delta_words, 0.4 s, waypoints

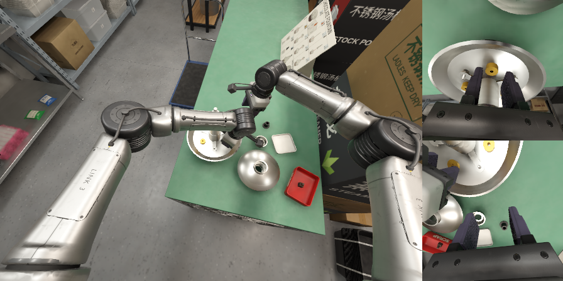R 152 527 391, -19 98 -2, -14 0 99, 52. L 74 604 290, -16 98 11, -56 0 -83, 33. Base. Camera 716, 0 90 43, 100 0 0

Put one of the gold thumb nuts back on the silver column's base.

R right 0 L right 2 down 34 tipaway 0 B500500500
